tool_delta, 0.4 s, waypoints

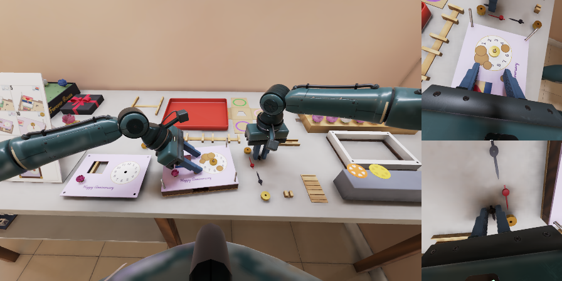R 161 445 393, 0 100 1, -99 0 -11, 18. L -41 413 342, 65 75 8, 12 0 -99, 49. Base. Head 0 44. Camera 457, 0 69 72, 100 0 0

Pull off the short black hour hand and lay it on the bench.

R500500490500500499504 L496500505500498500499 B500500500 E499498
